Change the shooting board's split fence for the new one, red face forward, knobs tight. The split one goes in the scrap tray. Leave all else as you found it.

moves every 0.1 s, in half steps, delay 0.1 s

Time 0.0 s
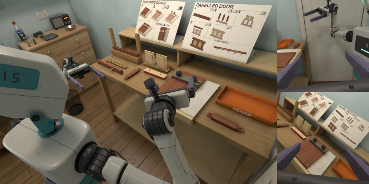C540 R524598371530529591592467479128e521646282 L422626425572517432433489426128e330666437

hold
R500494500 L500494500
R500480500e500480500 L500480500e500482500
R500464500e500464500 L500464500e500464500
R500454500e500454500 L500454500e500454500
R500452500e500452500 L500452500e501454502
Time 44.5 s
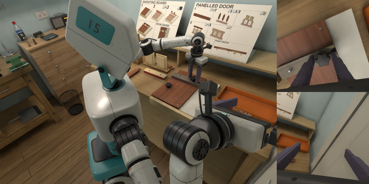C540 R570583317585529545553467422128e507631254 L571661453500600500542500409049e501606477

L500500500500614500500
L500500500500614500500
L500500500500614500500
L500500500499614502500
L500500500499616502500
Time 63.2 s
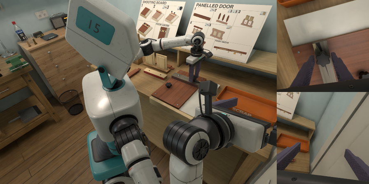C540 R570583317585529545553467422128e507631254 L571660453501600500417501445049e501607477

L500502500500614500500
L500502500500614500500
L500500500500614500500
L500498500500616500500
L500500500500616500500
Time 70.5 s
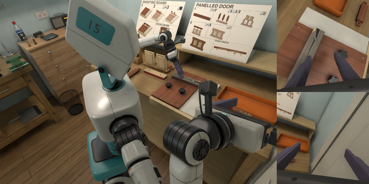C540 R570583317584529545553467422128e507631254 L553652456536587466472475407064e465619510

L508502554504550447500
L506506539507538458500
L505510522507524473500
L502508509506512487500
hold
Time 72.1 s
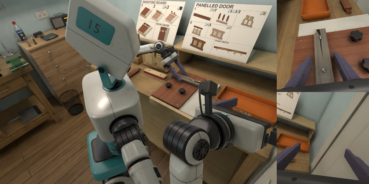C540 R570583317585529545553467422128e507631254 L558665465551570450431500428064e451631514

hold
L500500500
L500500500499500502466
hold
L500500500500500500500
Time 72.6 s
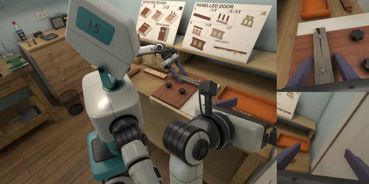C540 R570583317585529545553467422128e507631254 L558666464551570450431499428064e452631514

hold
hold
hold
hold
hold
L500480500
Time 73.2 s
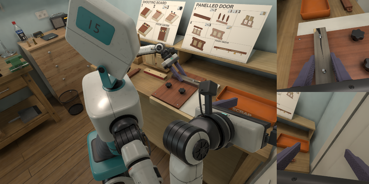C540 R571583317585529545553467422128e507631254 L559666464551570450431499428043e452631514

L501458498
L503432497
L506426493
L522442479500498500500
L541466461
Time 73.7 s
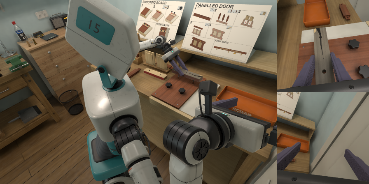C540 R570583317585529545553467422128e507631254 L560652463551570450431499428043e454628514

L563488440500496500500
L583498423501492498500
L591504413501492498500e588488455
L594502411501492498500
L593504413501492498500
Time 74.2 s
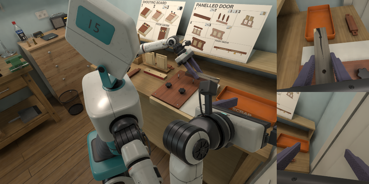C540 R571583317585529545553467422128e507631254 L580650444553571453434499425043e475625505

L591504413499492498500
L591504413499492496500
L593502413501492496500
L594502411501492498500
L591506413501490498500
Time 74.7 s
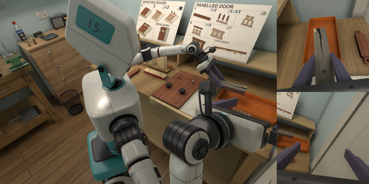C540 R570583317585529545553467422128e507631254 L605651420556571457439500421043e499621483

L582510425
L568516439499494496500
L543524464499494498500
L521528483
L509520496501498498500
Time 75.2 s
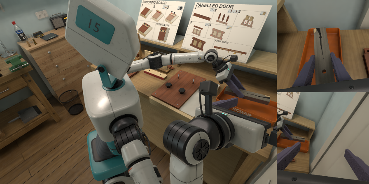C540 R571583316585529545553467422128e507631254 L622656403559570460444500417043e512619454

hold
hold
hold
L497510505
L496526509
L496544509499500498500
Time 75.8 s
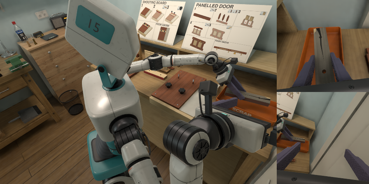C540 R571583316585529545553467422128e507631254 L623659403559570460444500417043e512621454

L497554503
L499548502
L500534500
L498522499
L500516500500500500521
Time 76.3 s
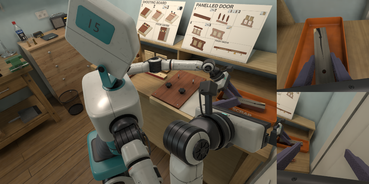C540 R571583317585529545553467422128e507631254 L622671405560569460444500417043e511628457

L500508500
hold
hold
hold
hold
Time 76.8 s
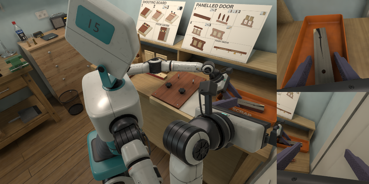C540 R570583317585529545553467422128e507631254 L622673405560569460444500417064e511629457

L495482503
L490462508
L482440514
L475428518
L461434529501500502500
L447452542503502503500
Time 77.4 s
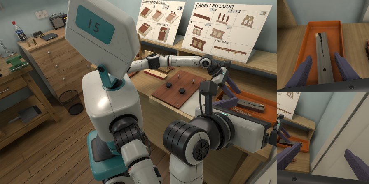C540 R571583317585529545553467422128e507631254 L618661407560569460444501417064e509624464

L430476560504504501500
L416494575506506502500
L408506581508506502500
L406506581507506504500
L406506583507508504500
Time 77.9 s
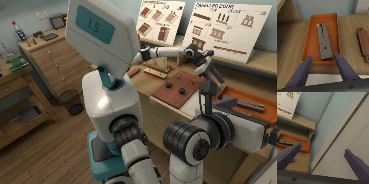C540 R570583317584529545553467422128e507631254 L599654424559571462442504419064e496621488

L406506583507508504500
L404506582505506503500
L406506583505506503500
L405506584505506503500
L406504583505506503500
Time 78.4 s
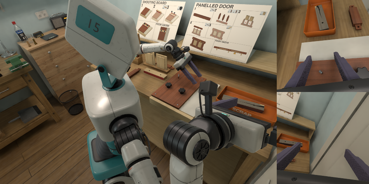C540 R570583317584529545553467422128e507631254 L572656447556575464438508422064e471623507

L406506583505504503500
L406506583503504503500
L406504583501504502500
L406504583501504502500
L406504583
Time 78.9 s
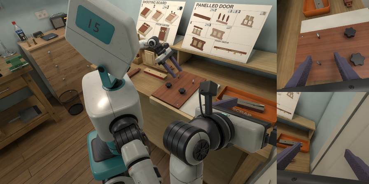C540 R570583317584529545553467422128e507631254 L546656469554577465435510424064e441624516

L406504583501502502500
L406504583504502501500
L408504583
L415506577501502502500e421492477
L426508567501502502500e441500480
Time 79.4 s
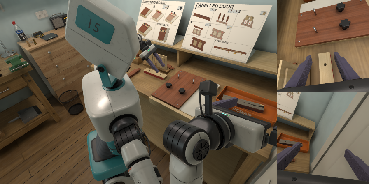C540 R570583317584529545553467422128e507631254 L520657491553577466434512426064e411620512

L448512546
L472514528502502501500
L489514511
hold
hold
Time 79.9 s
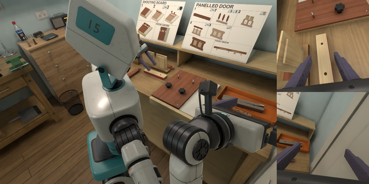C540 R570583317585529545553467422128e507631254 L508660502552578465433512427064e401620508

hold
L504510499
L507522496
L510530492
L510532492
L510534494
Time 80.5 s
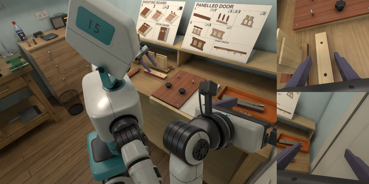C540 R570583317585529545553467422128e507631254 L510664502552578466433512427064e402620508

L510530494
L509526496
L507522498
L504512499
hold
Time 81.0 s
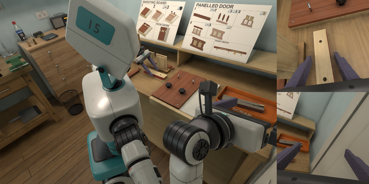C540 R571583317585529545553467422128e507631254 L512672500552578465433512427064e404620509

hold
L500500500500500500466
hold
hold
hold
hold
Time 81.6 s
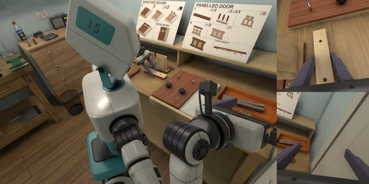C540 R570583317585529545553467422128e507631254 L513673500552578466433512427045e404620509

hold
hold
hold
L499482498
L497460495
L498436493
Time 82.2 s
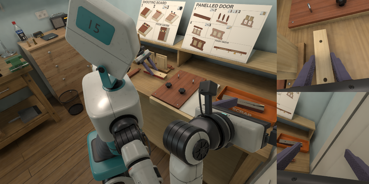C540 R571583317585529545553467422128e507631254 L512670500552578466433512427044e404620509

L503424488
L521436475498502501500
L546456460497502503500
L573472445495500503500
L592482433495500503500
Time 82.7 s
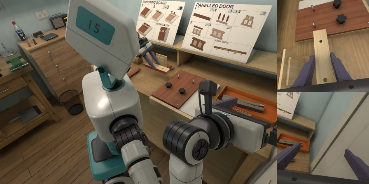C540 R570583317585529545553467422128e507631254 L519655493550579464432510427043e410620512

L601486425495502503500e617506521
L601486425495502503500e619500511
Re502502501 L601486425495500503500e620496499
L600488427495500503500e617494488
L592492433495500503500
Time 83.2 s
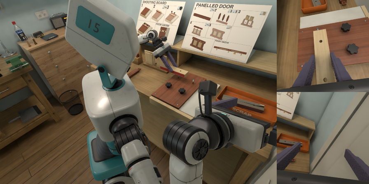C540 R570583317585529545553467422128e508631254 L546651473546579460431503428043e442622516

L579496442496500501500
L554506461498500499500
L528514481498500499500
L510512494
hold
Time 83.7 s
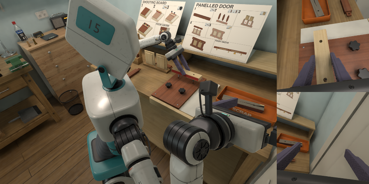C540 R571583317585529545553467422128e508631254 L562652461544579457431500428043e463621511

hold
hold
L500502500
L500508500
L500512500502500501500
L499512502
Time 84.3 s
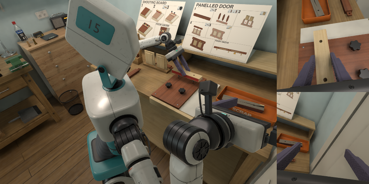C540 R571583317585529545553467422128e508631254 L562654461544579457431500428043e463622511

L498510499502500499500
L498510499
L499510502
L501510502
L500512500
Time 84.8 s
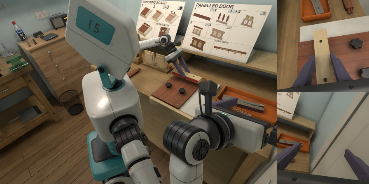C540 R570583317585529545553467422128e508631254 L562657462545579459431502428043e462623511

L500510500
L498510499
L500510500
L500510500
L500510500
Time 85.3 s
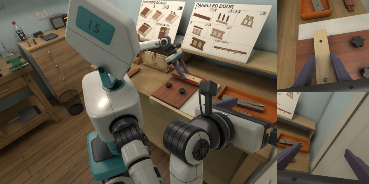C540 R571583317585529545553467422128e508631254 L562660462545579459431501428043e462624511

L500510500
L500510500
L500510500
L500510500
L500512500
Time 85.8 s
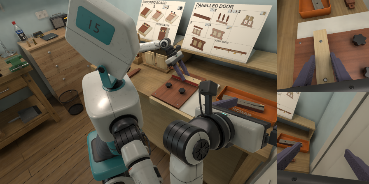C540 R571583317585529545553467422128e508631254 L562663462545579459431501428043e462625512

L500512500
L500508500
L498504499
hold
hold
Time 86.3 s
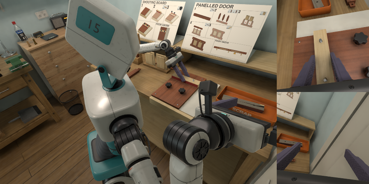C540 R570583317585529545553467422128e508631254 L562665461545579459431502428043e461626512

L500504500499500502515
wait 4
L500500500
hold
hold
hold
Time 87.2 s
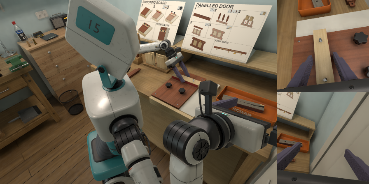C540 R570583317585529545553467422128e508631254 L562665461545579458431501428058e461626512

L500482500
L500464500
L499442498499496504500
L498432493499490510500
L491444479496474522500
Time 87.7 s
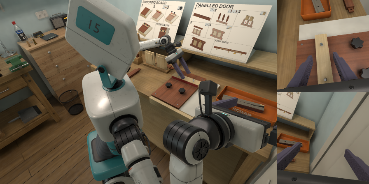C540 R570583317585529545553467422128e508631254 L561656461544580459432499426058e462624511

L484466465495456534500e538452481
L481486456495442544500e546446473
L478496451495432548500e555452465
L476502448498426547500
L476502448503422544500
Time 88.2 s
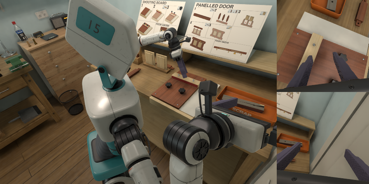C540 R571583317585529545553467422128e508631254 L557649450529592474480479404058e474611505

L476502448506420541500
L475502448509420537500
L476504450512420532500
L479506455514424526500
L485512469510442517500
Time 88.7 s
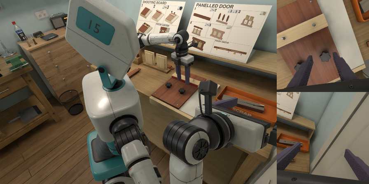C540 R570583317585529545553467422128e508631254 L550650436506600495557493418058e490600490

L490516483506462510500
L496510493503480505500
hold
hold
hold
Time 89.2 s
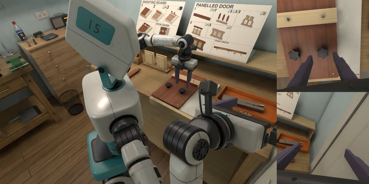C540 R570583317585529545553467422128e508631254 L548652433500600500576501435058e494598483

L500520500498502499500
L500540500498504499500
L500550500
L500550500501502498500
L500544500
L500534500e499506504
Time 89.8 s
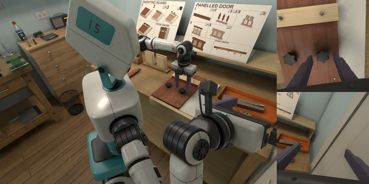C540 R571583317585529545553467422128e508631254 L548662433500600500574500433058e495603485

L500518500e499502502
hold
L500500500
L500500500500500500468
hold
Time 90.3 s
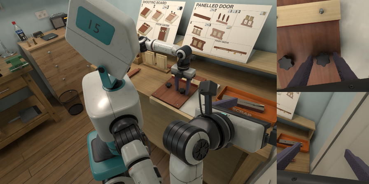C540 R570583317585529545553467422128e508631254 L548667433501600500574499433058e495604486

hold
hold
hold
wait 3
L500484500
L502464501
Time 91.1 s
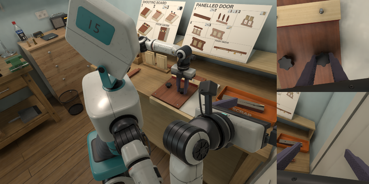C540 R571583317585529545553467422128e508631254 L548667433501600500574500433035e495604486

L505446503500492500500
L511440511499482502500
L528454526499458502500
L544474538500434500500
L557490550502416501500
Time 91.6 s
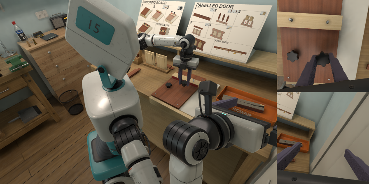C540 R570583316585529545553467422128e508631254 L553654437500600499588500453035e494598483

L566496557502404501500
L564502556501402498500
L556508552502410499500
L540512537502434499500
L523514521502460499500
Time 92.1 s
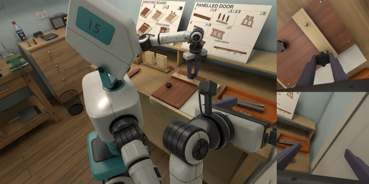C540 R570583317585529545553467422128e508631254 L569654451499600500594501535035e499598477

L510510509501482498500
L503504503500494500500
hold
hold
hold
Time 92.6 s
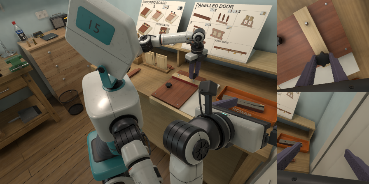C540 R570583317585529545553467422128e508631254 L571656453499600500588500547035e500599475

hold
L501502498
L501506496
L501510496501500498500
L501512498
L500512500
L502512501
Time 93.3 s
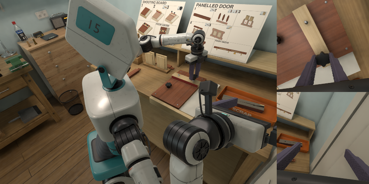C540 R570583317585529545553467422128e508631254 L571657452500600500588499547035e500600476

L500510500
L500510500
L501506498
L501504498
hold
